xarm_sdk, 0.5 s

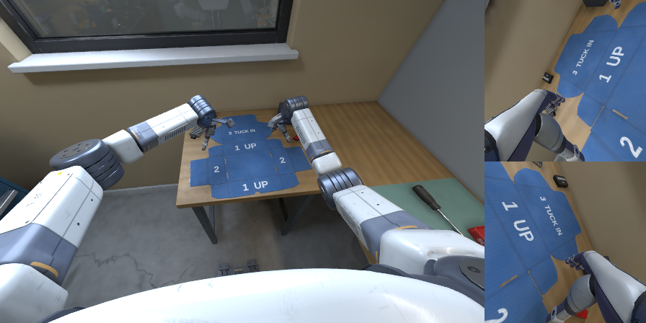R 715 -266 924, -6 -29 -96, 91 38 -17, 96, tips 15 -12 123, 21 106 124, 4 106 125, -13 107 122, -28 104 102. L 685 78 957, -10 27 -96, -95 27 17, 96, tips 15 12 123, 21 -106 124, 4 -106 125, -13 -107 122, -28 -104 102. Base. Head -7 52. Camera 125 -9 1501, 61 -7 -79, -12 -99 0
right.set_servo_cartesian([714.7, -266.1, 923.7, -169.8, 13.8, 115.4])
right.set_gripper_position(850)
right.move_thumb(15.0, -12.1, 123.1)
right.move_index(21.1, 105.7, 124.2)
right.move_middle(4.0, 106.3, 125.3)
right.move_ring(-12.5, 106.7, 121.6)
right.move_little(-28.1, 104.4, 102.2)
left.set_servo_cartesian([685.2, 78.2, 956.8, 169.8, 13.2, -108.4])
left.set_gripper_position(850)
left.move_thumb(15.1, 12.0, 123.1)
left.move_index(21.1, -105.7, 124.2)
left.move_middle(4.0, -106.2, 125.3)
left.move_ring(-12.5, -106.9, 121.5)
left.move_little(-28.1, -104.4, 102.2)
base.move(0.0, 0.0, 0.0)
head.move(-6.7, 52.1)

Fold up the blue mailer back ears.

right.move_thumb(14.9, -12.0, 123.1)
left.set_servo_cartesian([694.7, 75.1, 922.6, 169.8, 13.7, -109.4])
